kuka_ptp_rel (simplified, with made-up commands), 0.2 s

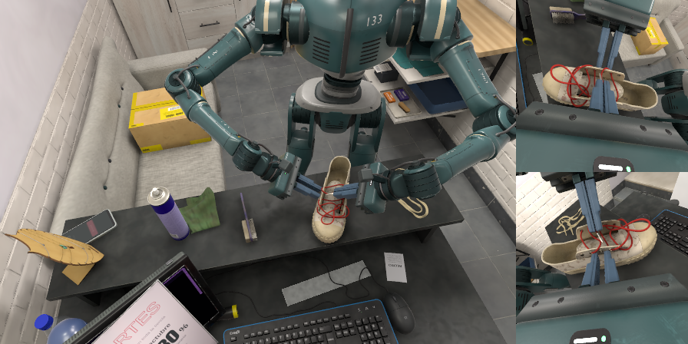R joints 68 47 -85 100 -59 40 -50, 459 -40 68, 3 84 -54, 98 -13 -15, 10. L joints 61 32 -63 86 -72 72 -50, 469 21 88, -20 -73 -65, -98 12 16, 1. Torso joints 486. Base. Camera 951 -30 785, -59 -19 -79, -20 98 -9

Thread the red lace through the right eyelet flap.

R: PTP_REL {A1 0.02, A2 -0.01, A3 -0.02, A4 0.03, A5 -0.03, A6 -0.02, A7 0.05}
L: GRIP(0.0)
